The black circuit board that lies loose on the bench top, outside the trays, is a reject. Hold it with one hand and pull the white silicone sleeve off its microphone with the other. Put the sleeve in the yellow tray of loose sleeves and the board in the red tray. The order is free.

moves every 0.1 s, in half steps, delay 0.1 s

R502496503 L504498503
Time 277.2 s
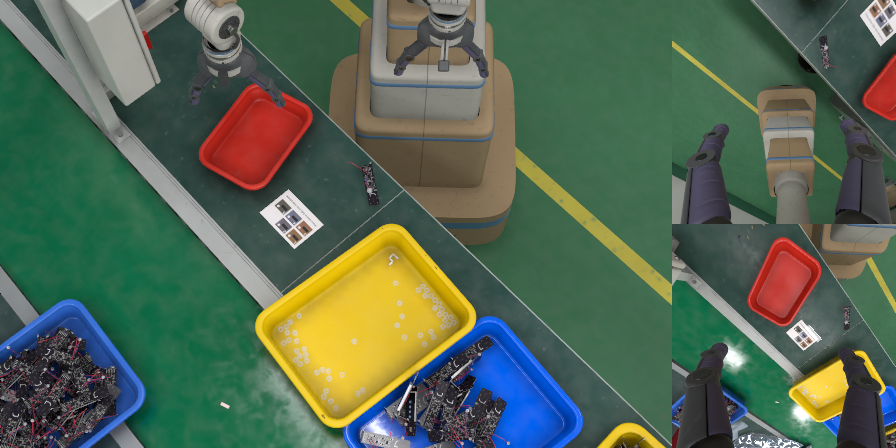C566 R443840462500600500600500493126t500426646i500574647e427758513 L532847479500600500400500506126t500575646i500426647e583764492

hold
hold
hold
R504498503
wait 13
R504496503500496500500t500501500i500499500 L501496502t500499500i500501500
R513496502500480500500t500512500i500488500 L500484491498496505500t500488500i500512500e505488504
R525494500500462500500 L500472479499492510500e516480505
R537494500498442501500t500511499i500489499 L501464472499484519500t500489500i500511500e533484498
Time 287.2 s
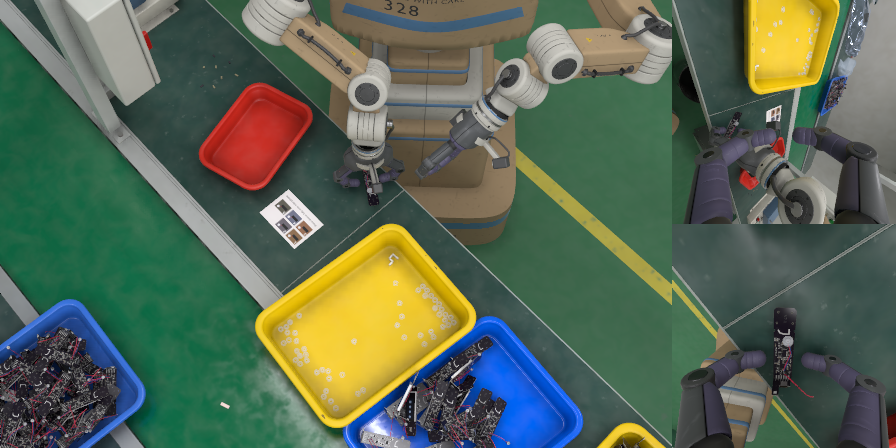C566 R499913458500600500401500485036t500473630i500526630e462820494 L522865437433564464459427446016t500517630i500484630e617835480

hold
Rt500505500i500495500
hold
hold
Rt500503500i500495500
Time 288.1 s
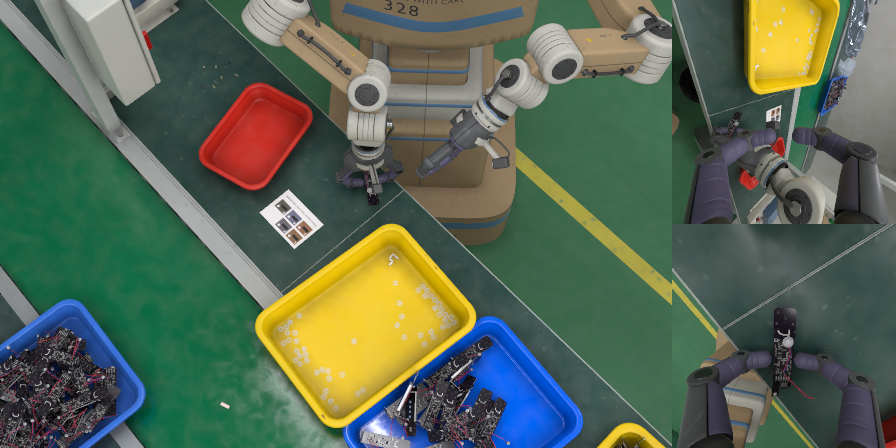C566 R499913458500600500401500485024t500477630i500517630e462820494 L522865437433564464459427446016t500517630i500484630e617835480

Ri500496500
Ri500496500
Ri500496500
Ri500496500
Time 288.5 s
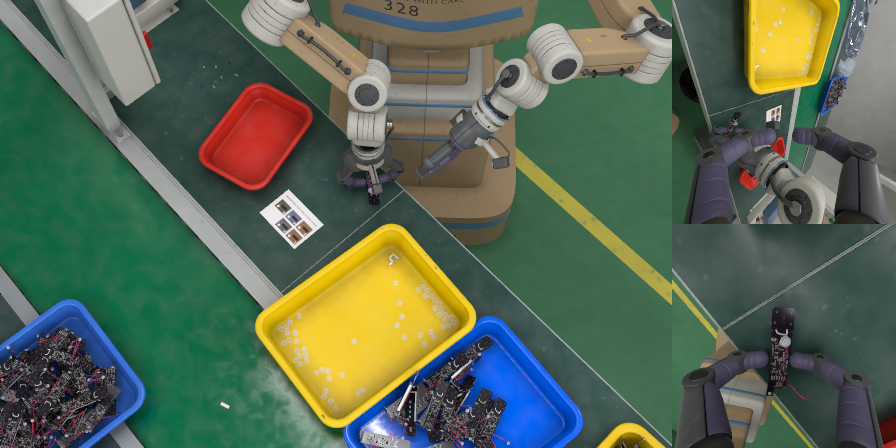C566 R499913458500600500401500485021t500475630i500513630e461820494 L522865437433564464459427446016t500517630i500484630e617835480

Ri500496500
Ri500495500
Rt500505499i500498499
Rt500508498i500496497
Rt500510497i500493495
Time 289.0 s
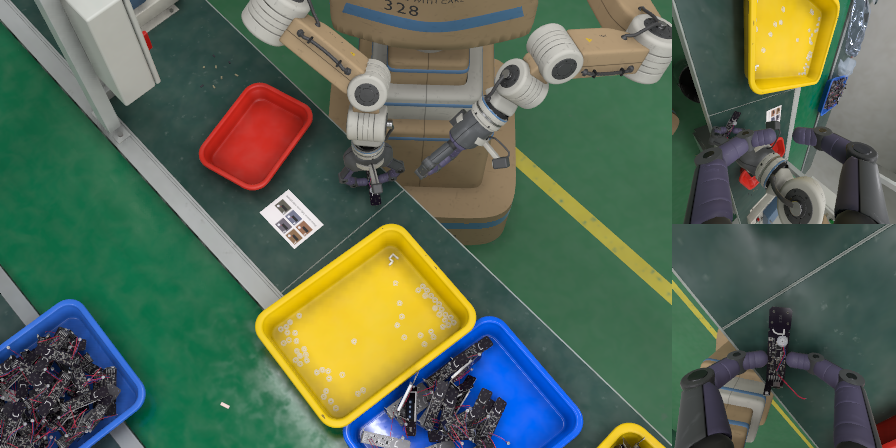C566 R499913458500600500401501485017t500476630i500510630e462820494 L522865437433564464459427446016t500517630i500484630e617835480

Ri500491494
R498494501500502500500t500508497i500490495
R497486499500506500500t500506498i500492497
R497482499500518500500t500503499i500495498
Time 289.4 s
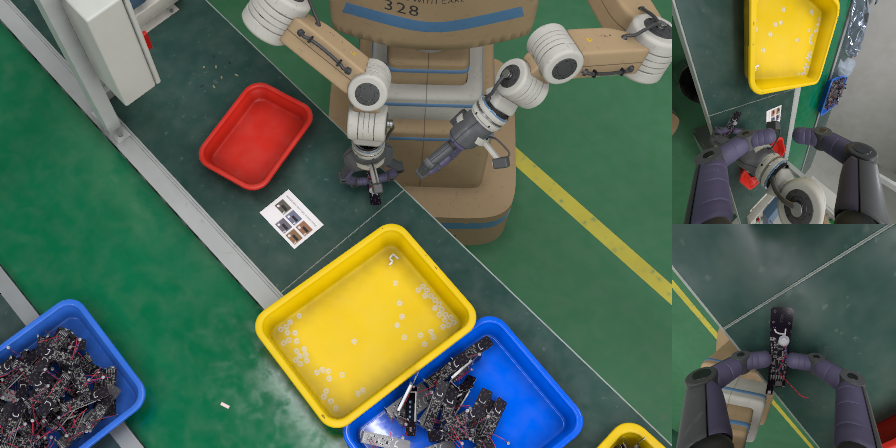C566 R499912458501600500401501485014t500480629i500510629e462820494 L522865437433564464459427446016t500517630i500484630e617835480

R498480501500534500500t500504499i500494497
R499482503500548500500
R498484501500558500500
R497484499499562503500
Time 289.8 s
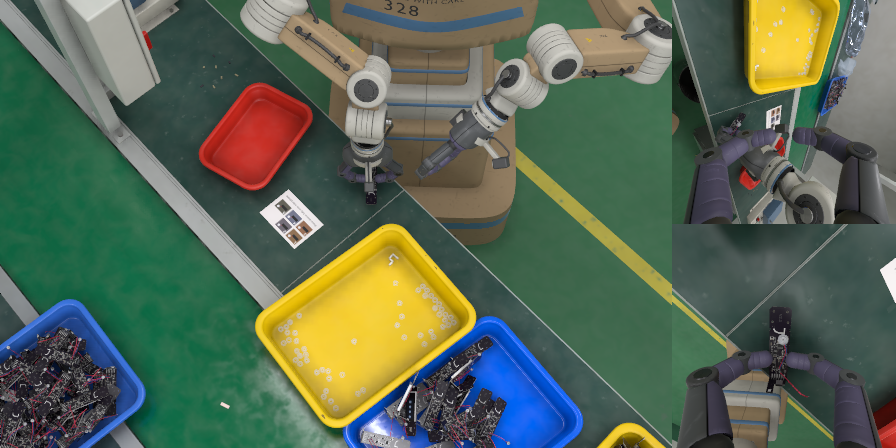C566 R499909457501600500401501513013t500480630i500510630e460819495 L522865437433564464459427446016t500517630i500484630e617835480

R497482499501564502500
R495488498500562500500t500503498i500495498
R494498497500562500500
R494506497500562500500
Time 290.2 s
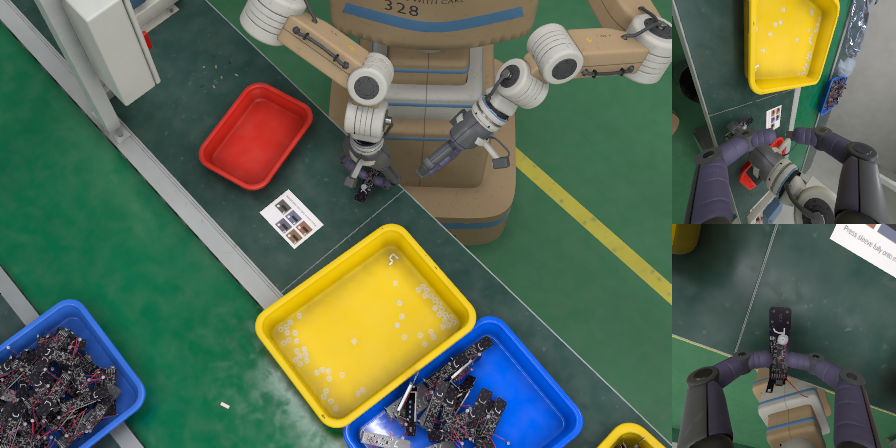C566 R498906457500600500417500555013t500480630i500510630e460821494 L522865437433564464459427446016t500517630i500484630e617835480

R496508497500558500500
R497508499498550501500
R498508501498544501500
R499508503500538500500e504508495
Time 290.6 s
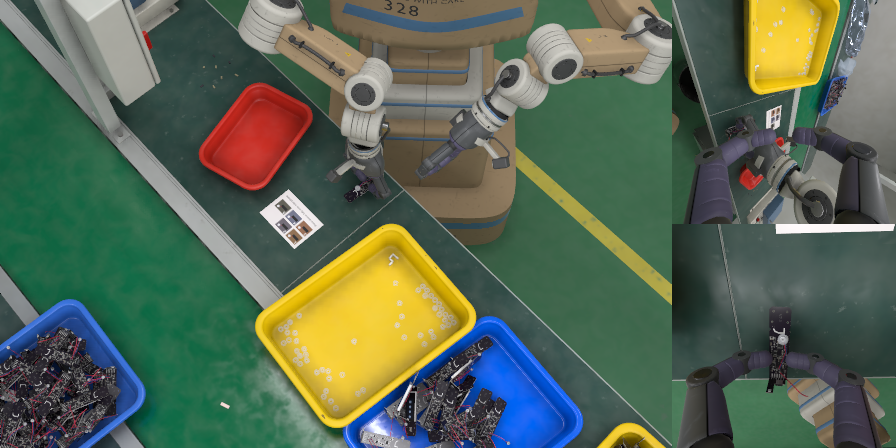C566 R497908455500600500442500581013t500480630i500509630e459823493 L522865437433564464459427446016t500517630i500484630e617835480

R499506503500534500500e506500499
R499508503500522500500
R498514501500510500500
R498514501
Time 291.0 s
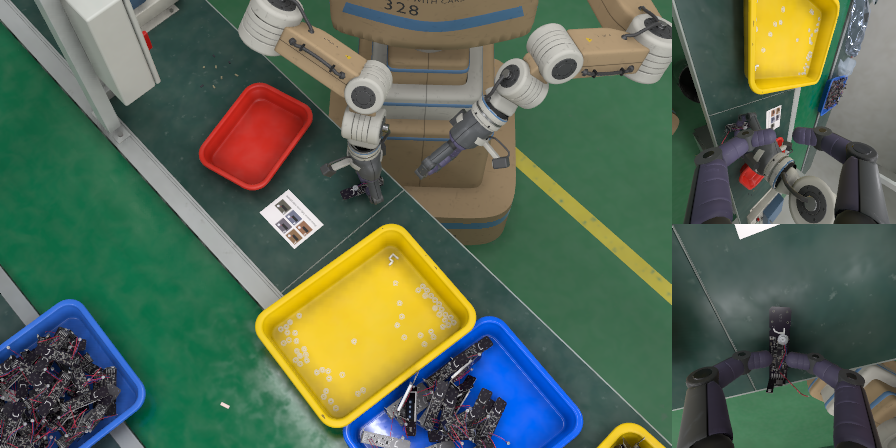C566 R497911456500600500463500593013t500480630i500509630e459825492 L522865437433564464459427446016t500517630i500484630e617835480

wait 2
R499498503500500500500t500502499i500496498
Rt500501500i500499500
R499496503t500499500i500501500
Rt500497500i500503500
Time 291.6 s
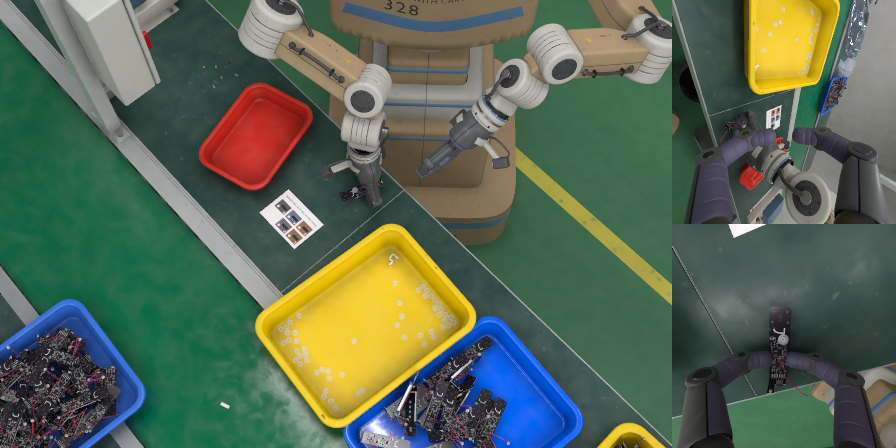C566 R497912455500600500464500593013t500480630i500510631e459825492 L522865437433564464459427446016t500517630i500484630e617835480

R501496502t500494500i500506500
R499494503t500489500i500517500
R496486500502500492500t500495501i500514500
R492480498506500483500t500499500
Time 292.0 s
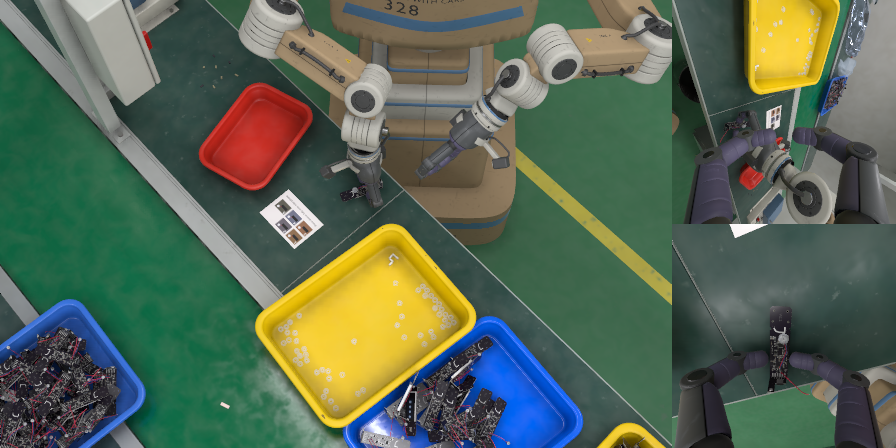C566 R497911455500600500464500593031t500471630i500519631e458825492 L522865437433564464459427446016t500517630i500484630e617835480

R485482497511500474500t500503500
R481488495512500468500
R480492493514500463500
R480496493514500463500
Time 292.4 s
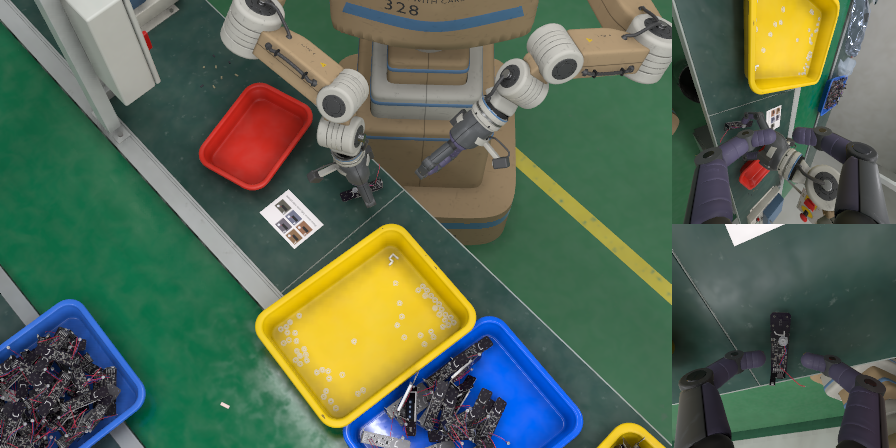C566 R495909454517598506464500593036t500473630i500526631e449827493 L522865437433564464459427446016t500517630i500484630e617835480

R478500494515500464500
R480502493513500465500
R483504494510502469500
R484506495510502472500
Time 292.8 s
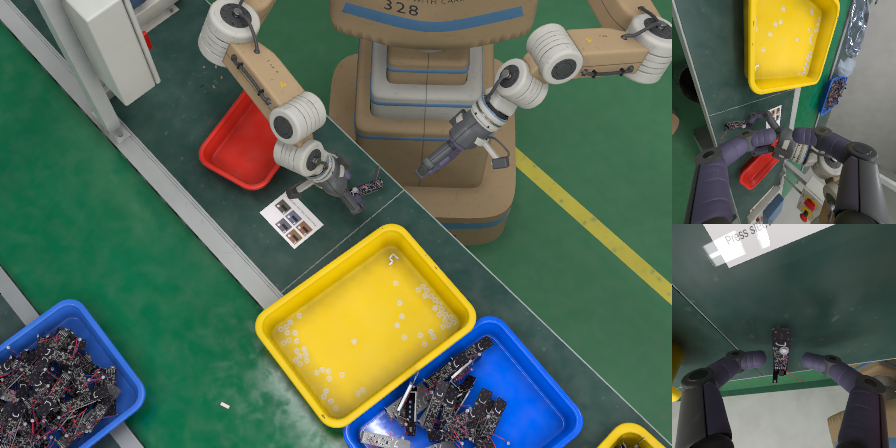C566 R491909452544588517464500593036t500473630i500526631e437835493 L522865437433564464459427446016t500517630i500484630e617835480

R489506497508500477500
R492506498508500482500
R495512498
R497516502
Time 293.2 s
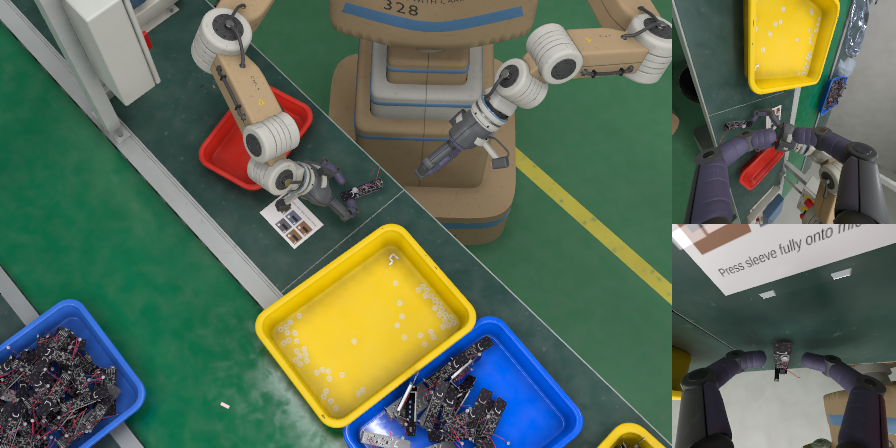C566 R489910451557579522465500594036t500473630i500526631e436840492 L522865437433565464459427446016t500517630i500484630e617835480

R499512503500500500500
hold
hold
hold
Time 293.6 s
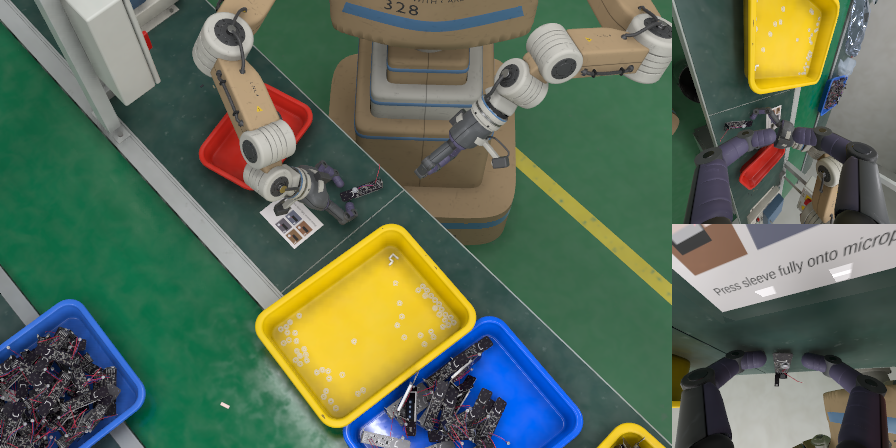C566 R488912451558579522464500593036t500474630i500526630e436841492 L522865437433564464459427446016t500517630i500484630e617835480

Rt500505500i500495500
hold
hold
Rt500502501i500496501
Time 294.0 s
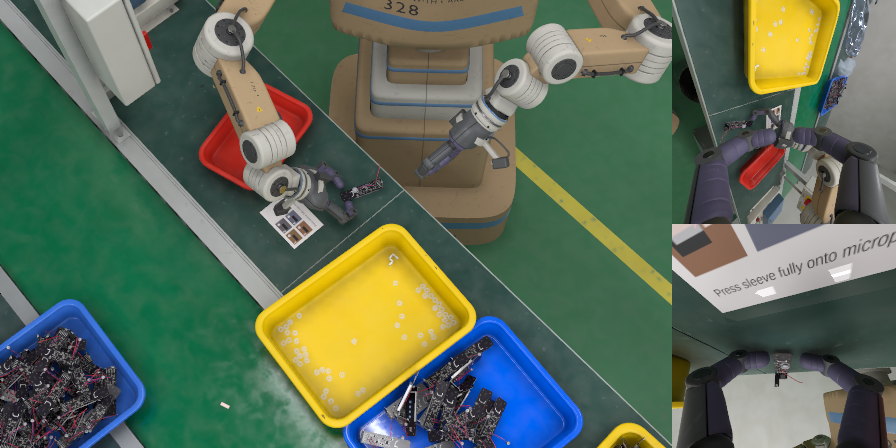C566 R488912451558579522465500594028t500478629i500523630e436841492 L522865437433565464459427446016t500517630i500484630e617835480

Ri500496501
Rt500497501i500496501
R502502503500500500500i500495500
Ri500495500
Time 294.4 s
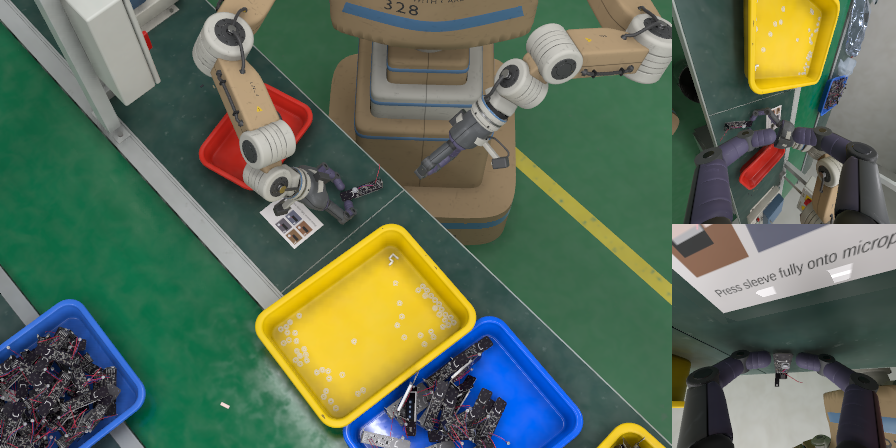C566 R488912451558579522465500593025t500478630i500520630e436841492 L522865437433565464459427446016t500517630i500484630e617835480

R502500503i500495500
Ri500496501
Rt500498501i500496501
Ri500496501
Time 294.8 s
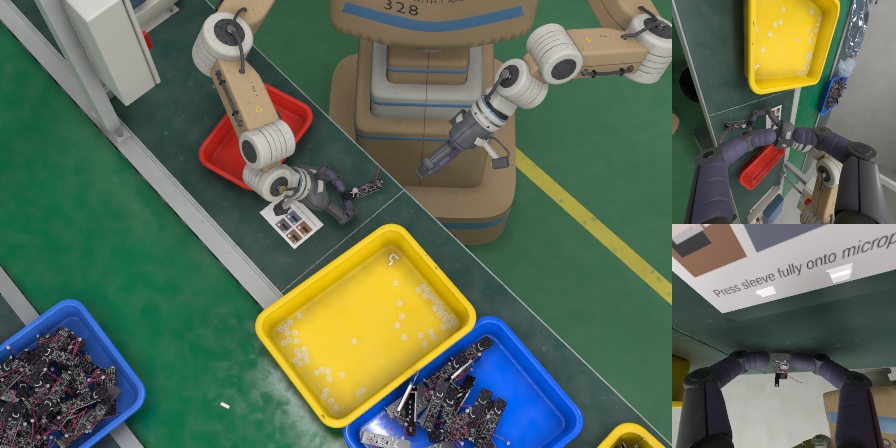C566 R488912451558579522464500593021t500477629i500515630e436841492 L522865437433565464459427446016t500517630i500484630e617835480

Ri500495500
Ri500495500
Rt500501501i500499500
Rt500505499i500497498
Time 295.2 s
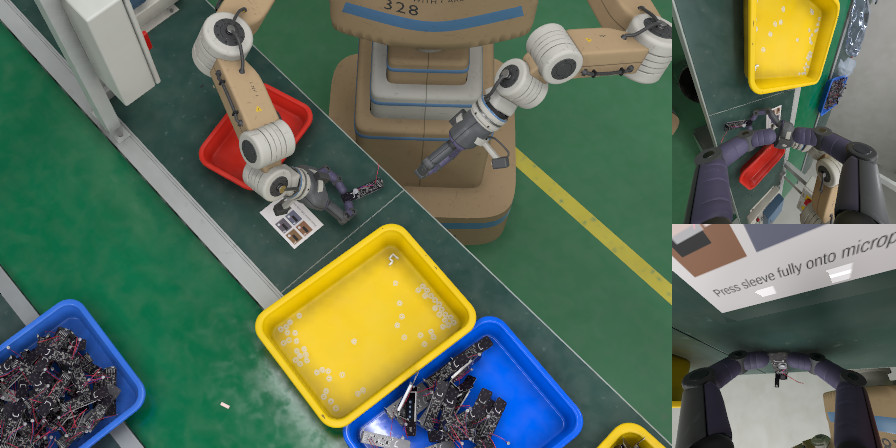C566 R488912451558579522464500593017t500476629i500511631e436841492 L522865437433565464459427446016t500517630i500484630e617835480

Rt500508498i500493496
Rt500509497i500490494
R502488503
R504468503t500509497i500488494
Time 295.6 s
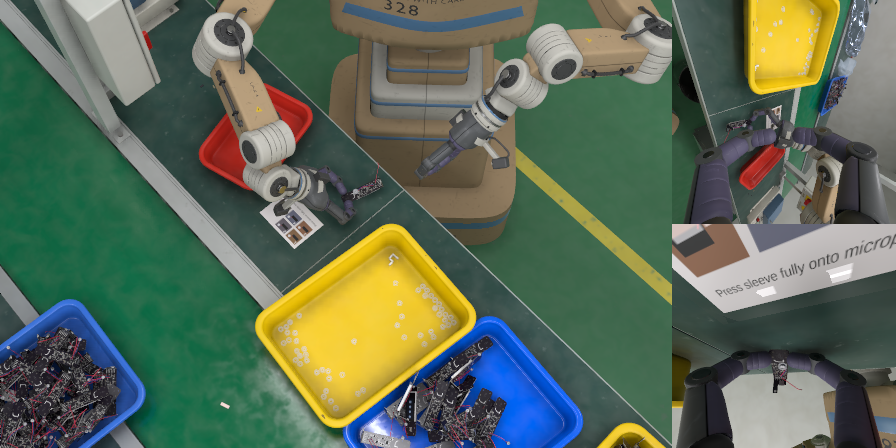C566 R488912451558579522465500593015t500479630i500511630e436840492 L522865437433565464459427446016t500517630i500484630e617835480

R506454499494506501500t500507497i500490495
R507456501481518503500t500505498i500493497
R508462498472530507500t500504498i500494497e423494543
R510458492465538508500
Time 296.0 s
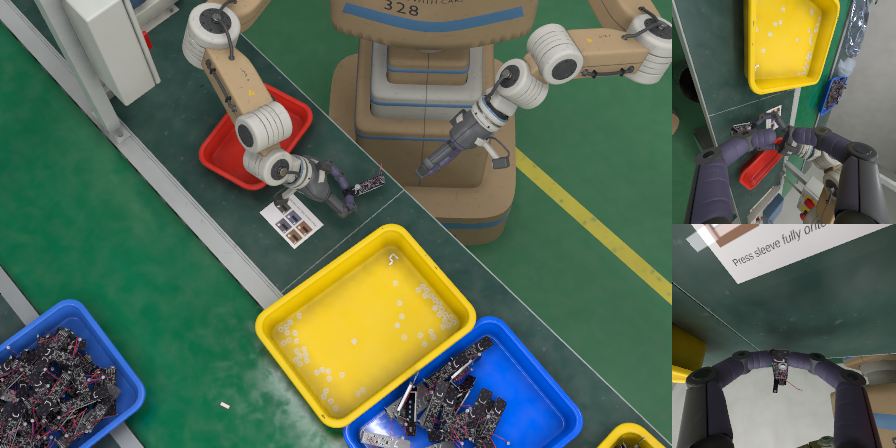C566 R489905450557581510473507596015t500479630i500511631e431838495 L522865437433564464459427446016t500517630i500484630e617835480

R514458488464538506500
R516462484463538507500
R518466483463540507500
R522468481464540506500
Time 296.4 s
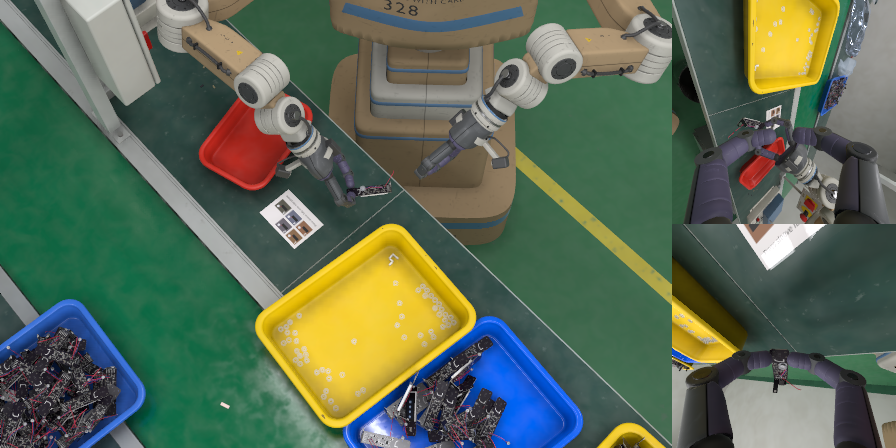C566 R492897446550582473499532595015t500479630i500511631e418836504 L522865437433565464459427446016t500517630i500484630e617835480

R522472478464538506500
R524474477463540507500
R521476477465538508500 L492510502499496498500
R521480477467534507500t500505498i500493496 L471534502497488495500
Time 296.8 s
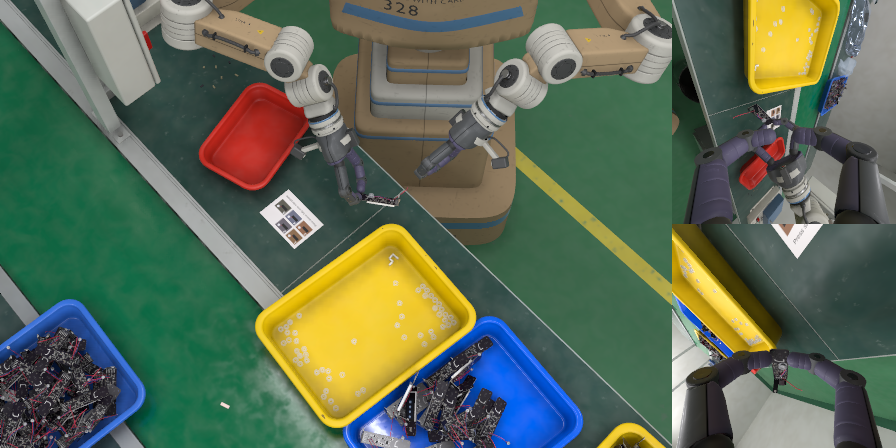C566 R496891439532571438524558578015t500479630i500511631e424832502 L521866437433565463459427445016t500517630i500484630e616835480

R521482479469530506500 L454552500494482494500
R516486484473528506500i500492496e579474470 L449558499493480492500
R516484484480522504500t500506497i500491495 L456552495494482494500
R516480480488514502500i500490494 L463542491495486496500
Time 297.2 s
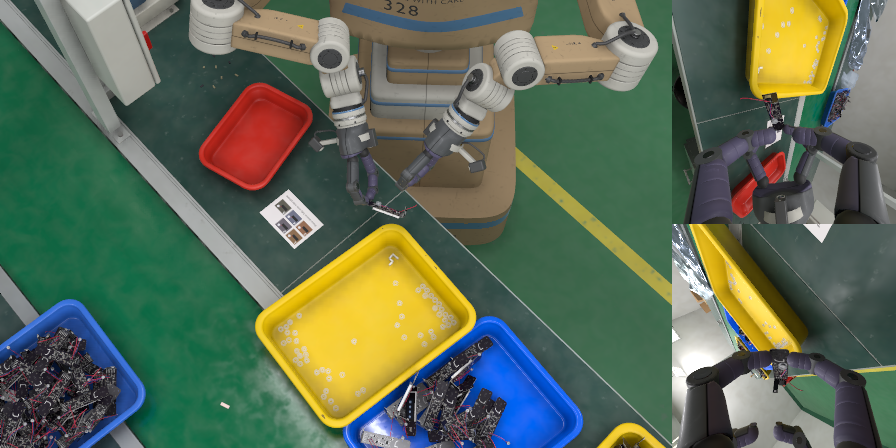C566 R499888435517560422534571562015t500479630i500511631e435828497 L513876436441566454462427443016t500517630i500484630e608837478

R514484483i500491495 L476528490
R505490493498502501500t500504498i500494497 L489510497
R503494501
hold
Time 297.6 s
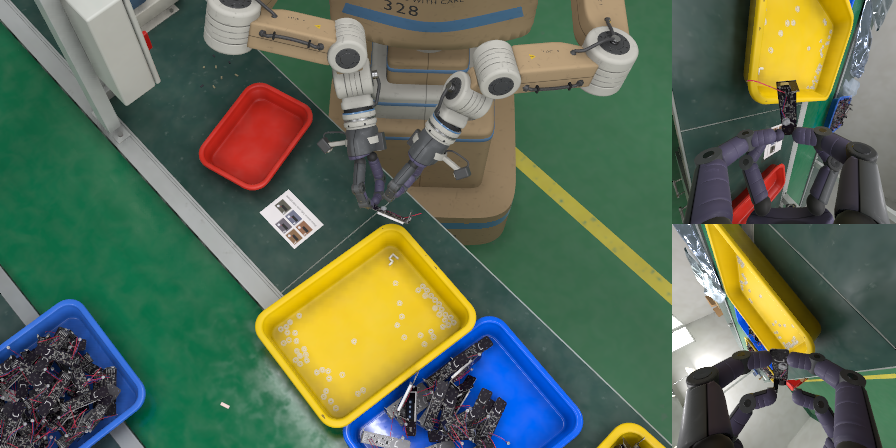C566 R501886432514557419536573558015t500479630i500511631e442826495 L509882434444567451464427442016t500517630i500484630e600840478

hold
hold
hold
R501498502 L502494503
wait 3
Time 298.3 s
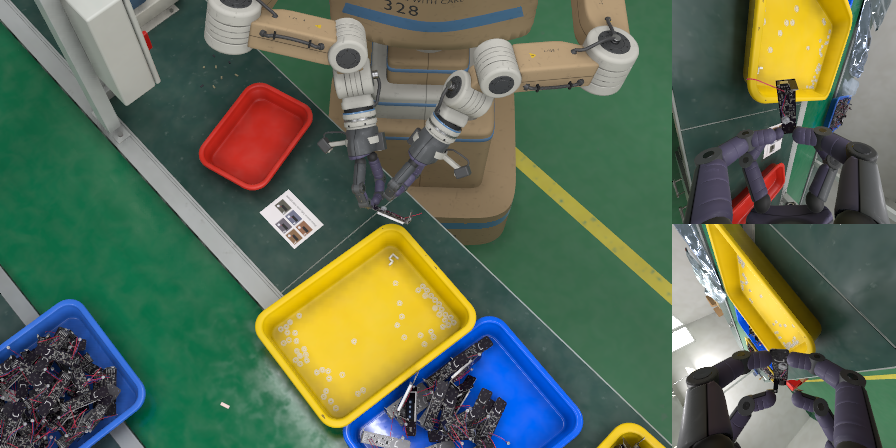C566 R501886432514557419536573558015t500479630i500511631e442826495 L509881434444566451464427443016t500517630i500484630e600839478

L495504498502492495500
L489510492502484492500
L484510491502484492500
L488510491501488493500
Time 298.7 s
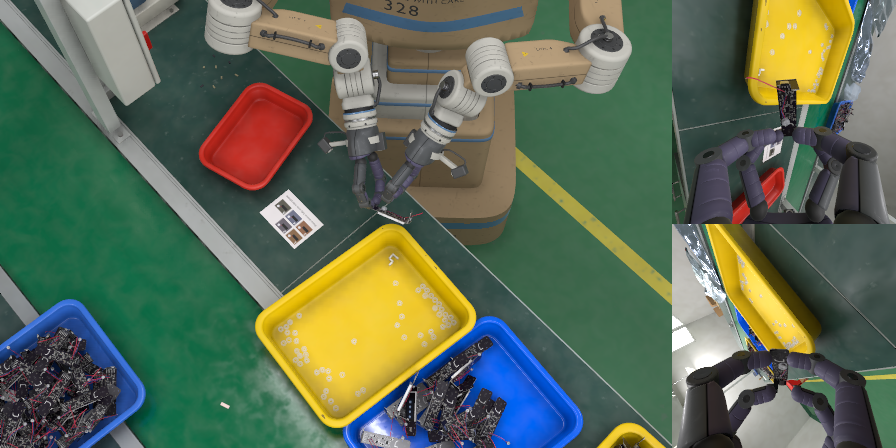C566 R501886432514557419536573558015t500479630i500511631e442826495 L507883433450569448465429439016t500517630i500484630e593838479

L493510492500492496500
L496508493
L498504497
hold
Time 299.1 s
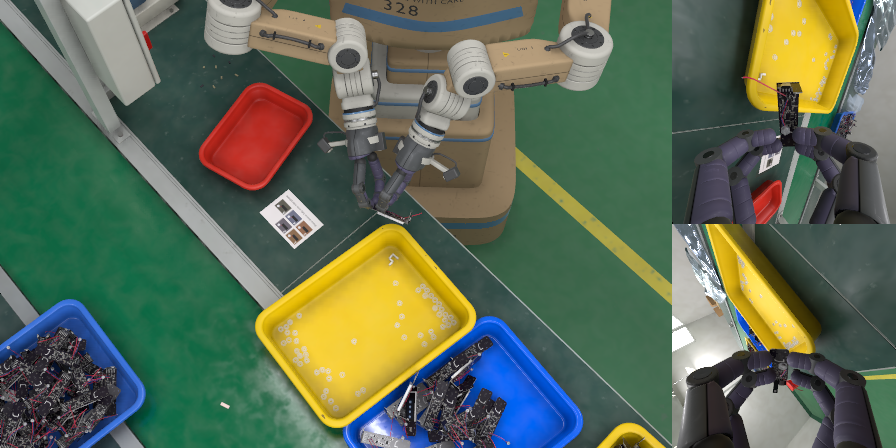C566 R501886432514557419536573558015t500479630i500511631e442826495 L506885431454571446466430437016t500517630i500484630e590838480

hold
Lt500494500i500504500
hold
Li500505500
Lt500497500i500505500
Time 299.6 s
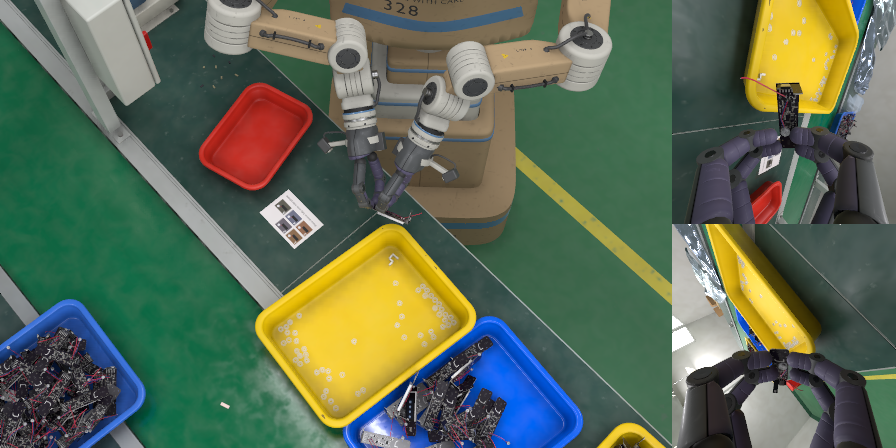C566 R501886432514557419536573558015t500479630i500511631e442826495 L505885430454570446466430437009t500512630i500487630e590838480

Lt500502500i500505500
Li500505500
Lt500500499i500501500
Lt500497499i500502498
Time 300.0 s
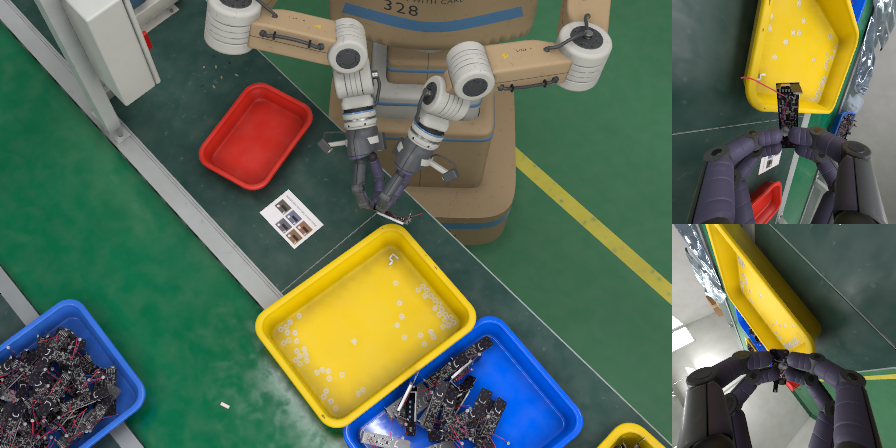C566 R501886432514557419536573558015t500479630i500511631e442826495 L505885431454571446466430437005t500513630i500492631e590838480

Lt500495498i500505496
Lt500494497i500507495
L502496503500502500500
L503494505502506503500
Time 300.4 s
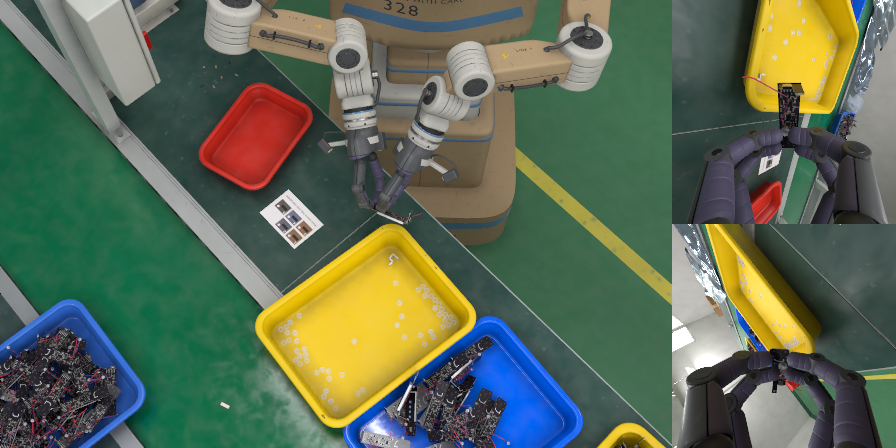C566 R501886432514557419536573558015t500479630i500511631e442826495 L505885430454570446466430437005t500512630i500491630e590838479

L504492507505510509500
L508488510509516516500
L510484513512524521500
L512480514514528524500
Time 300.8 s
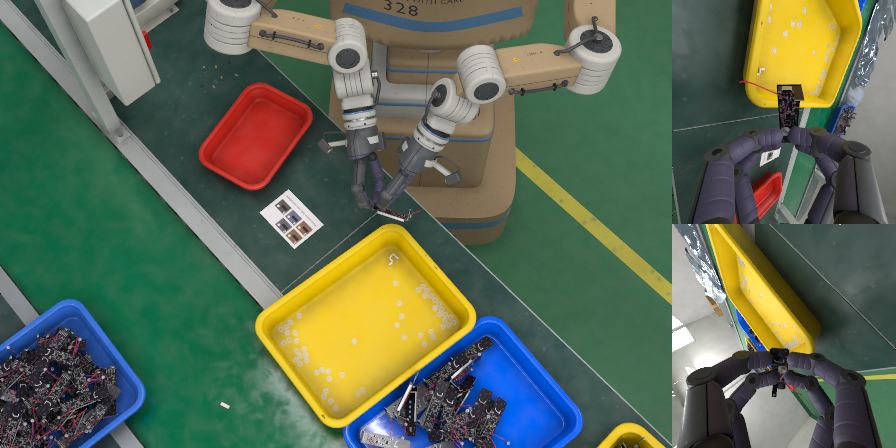C566 R501886432514557419536573558015t500479630i500511631e442826495 L506884432444569454466430437005t500512630i500491630e599841478

L515478515515530526500
L517478514516532528500
L518478513514532529500
L519480510513530527500
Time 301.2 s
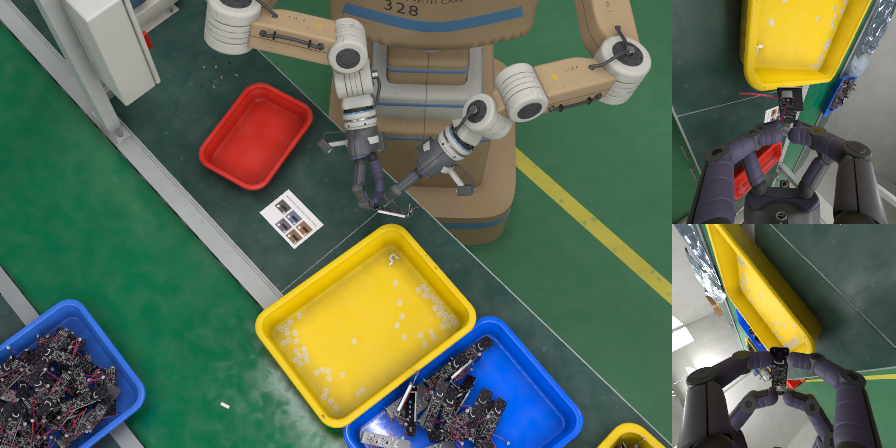C566 R501886432514557419536573558015t500479630i500511631e442826495 L508880435424560475465430437005t500512630i500491630e611848477

L518482508513526523500
L516484509508514514500
L515484510503506505500
L517482511
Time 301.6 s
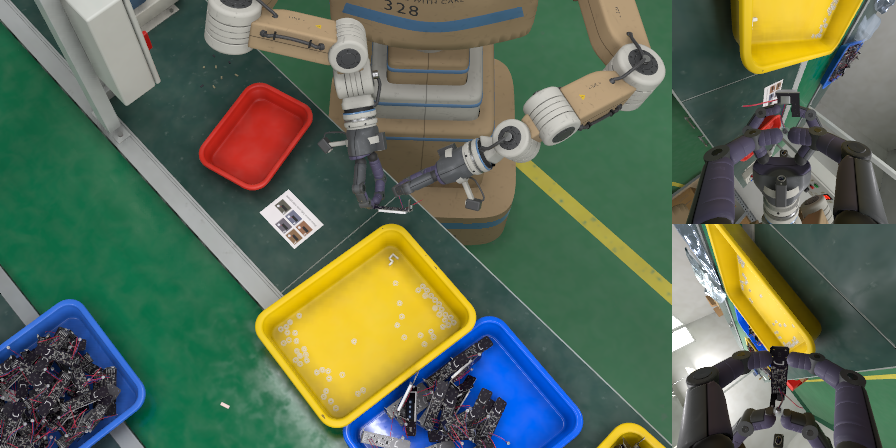C566 R501886432514557419536573558015t500479630i500511631e442826495 L512876437414550490466430438005t500512630i500491630e615851477

Rt500505497 L520480512
Ri500495497 L515486510
hold
Rt500504498
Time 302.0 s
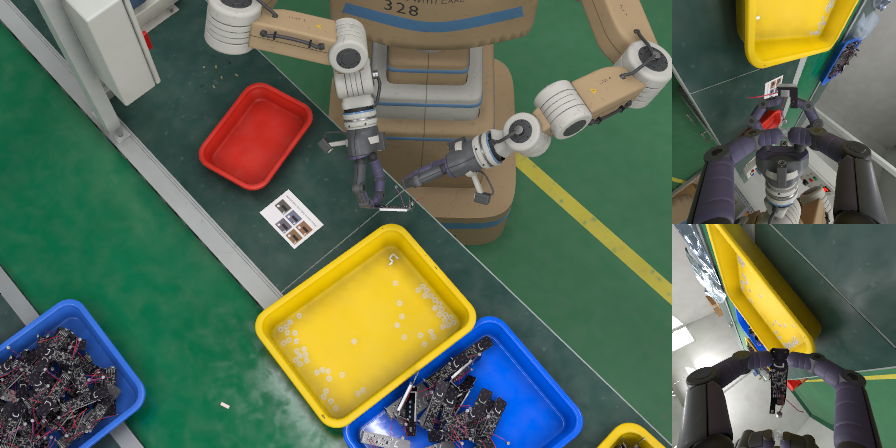C566 R501886432514557419536573558015t500480630i500511631e442826495 L515873439414550491465430438005t500512630i500491630e618850478

hold
hold
L501496502
R500490504501506497500e512490500 L507490501496502497500
R498478508502518492500e529468507 L517480502488508495500
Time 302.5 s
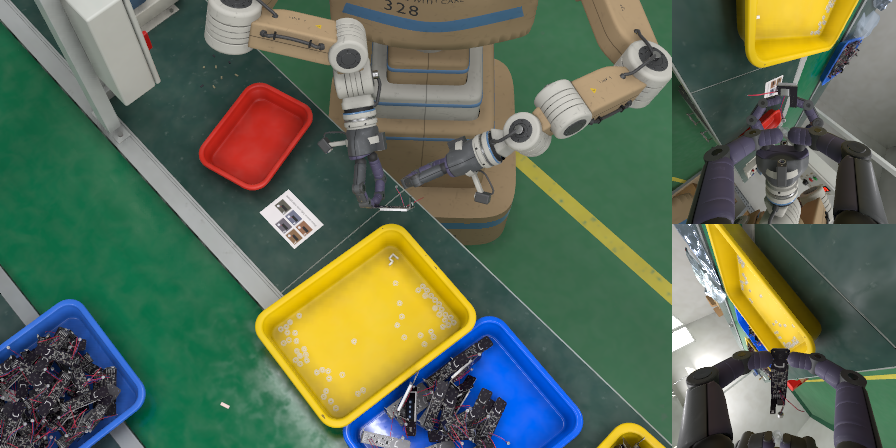C566 R501886432514557419536573558015t500480630i500511631e442826495 L515873438414550491465430438005t500512630i500491630e618850478

R493468516506528485500e544446517 L527472499479514491500
R489460522508538482500e551436526 L533472493469520485500
R485456527509542479500t500504498i500493496e553434534 L527480483463526482500
R480458530509546479500t500505498i500491496e550436541 L518496470462528480500
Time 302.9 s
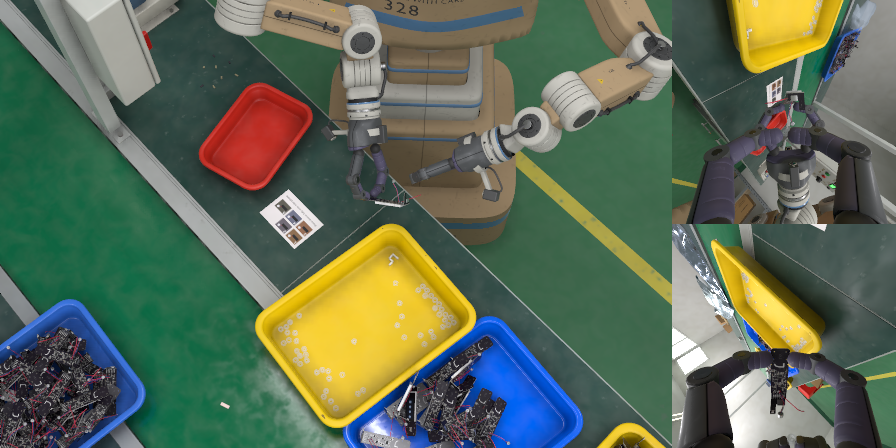C566 R499880434504559419553567552015t500480630i500511631e450815498 L520869437417555492455424452005t500512630i500491630e619843479

R477460533510548476500t500506497i500490495e545440544 L508508461459528479500
R474464535511550475500t500507497i500489494e537448546 L499518462457528480500
R472468536510548476500t500508496i500488493e530454545 L492526465457528480500
R471472539510548476500e525460545 L487530468457530480500
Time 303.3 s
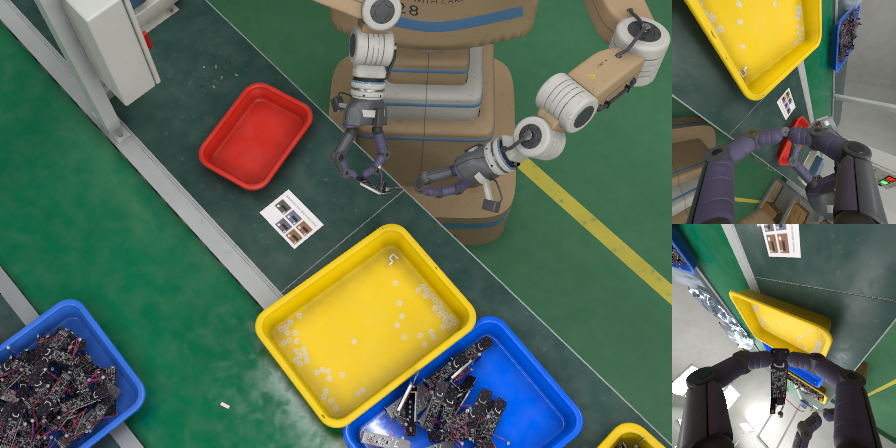C566 R494873441488565425578553533015t500480630i500511631e459802508 L522871430423563491438423486005t500512630i500491630e612835479

R469476540510548476500e516470537 L486530471457530480500
R468482541511550475500e504484523 L485534474457528480500t500494496i500507496
R467486539511548475500e498488517 L484534475457528480500
R465488540510548476500t500507496i500489493e496486521 L484534475457528480500
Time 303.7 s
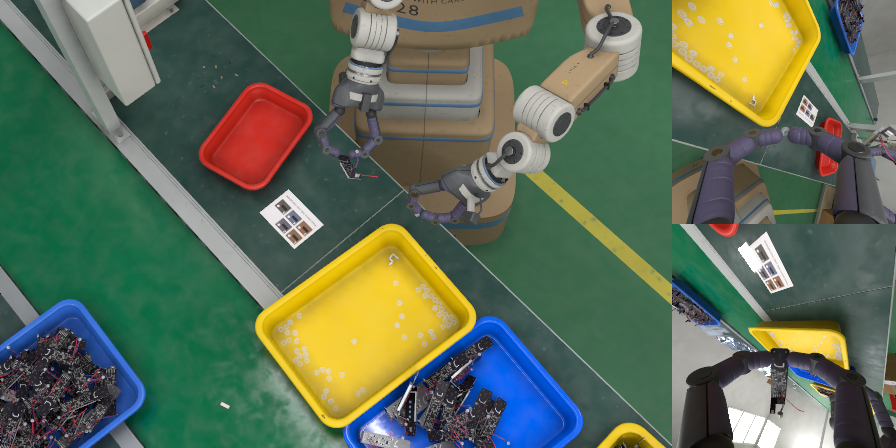C566 R487868450474574438594534502015t500480630i500511631e462794518 L519879422431571486428436528005t500512630i500491630e599832480

R464492543510548476500t500508496i500488493e490490515 L485534476457528480500
R464496543511548478500e482498505 L484536479457528480500
R465500540511548478500e480500504 L485538481458528482500
R465502540510548476500t500507497i500489494e479496512 L485538481458528482500
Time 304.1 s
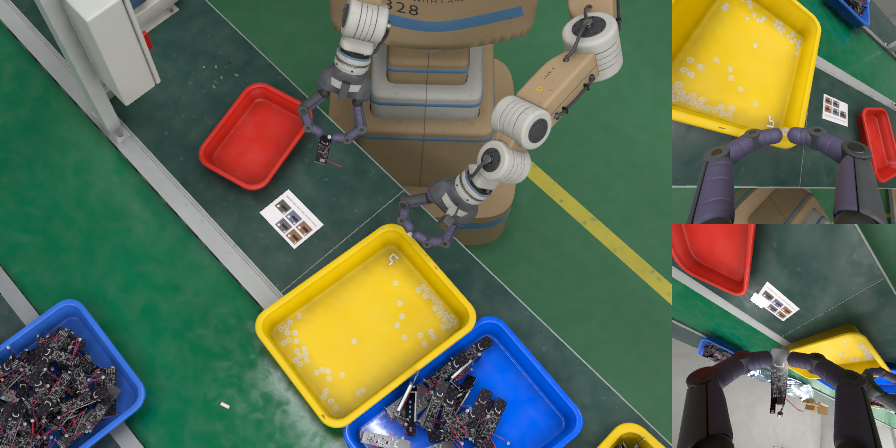C566 R479867459469583454594519471015t500480630i500511631e458792521 L516887416438575477430460559005t500512630i500491630e592834480

R465506540511548475500t500504498i500493496e473498508 L484538484460528481500
R463510541511548475500i500494497 L485534485463526482500
R464514538510548476500 L486538487467522486500
R464516538510548476500 L485542485475516489500
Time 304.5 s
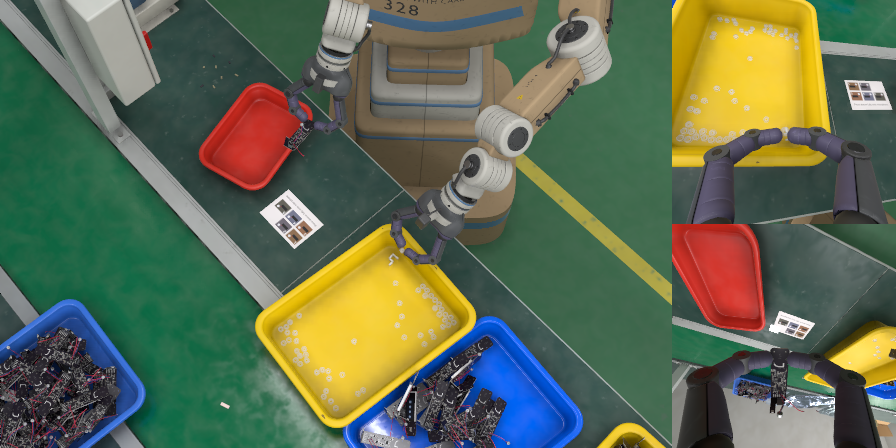C566 R471870467472591471580506441015t500480630i500511631e450793523 L513895412443575468441488580005t500512630i500491630e588837480

R466520537510548476500 L485546485485508494500
R466524537511548475500 L483546486
R462536544508538482500 L487544489
R452558554504520491500e430530507 L490532494
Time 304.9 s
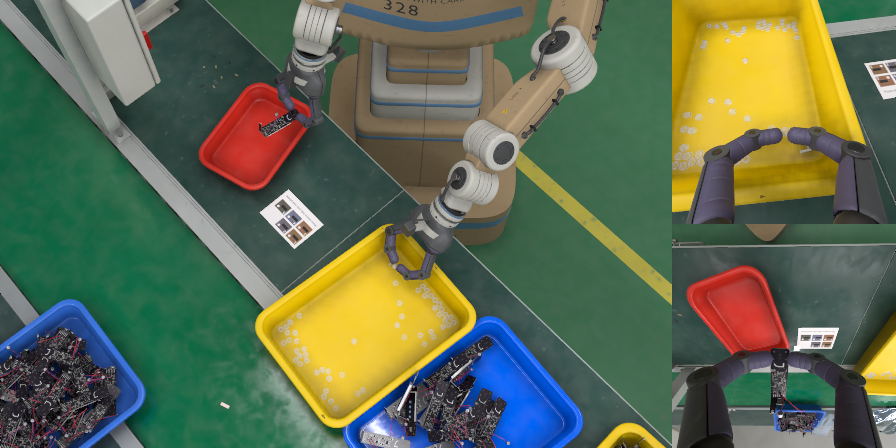C566 R464875475481597486556499417015t500480630i500511631e436798522 L509906408443575465445498583005t500512630i500491630e581845480

R450576558503508496500e430536507 L495520498
R456586552i500493496
R467588539t500505497i500492495
R480578525t500506497i500490494
